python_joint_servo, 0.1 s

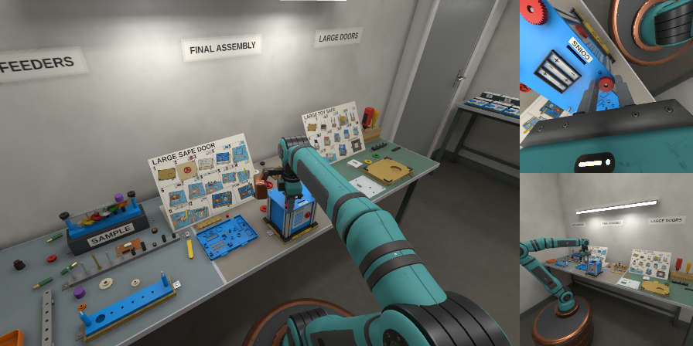R joints 32 -30 125 0 85 -83, 308 -156 169, 0 0 -100, -77 64 -1, 31. Base. Camera -91 412 771, 57 -60 -56, -72 -69 1
arm.servo_j([0.563, -0.526, 2.187, -0.002, 1.475, -1.441])
arm.gripper.move(0.031)
base.move(0.000, 0.000, 0.000)

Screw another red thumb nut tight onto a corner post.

arm.servo_j([0.563, -0.527, 2.187, -0.002, 1.476, -1.449])
arm.gripper.move(0.000)
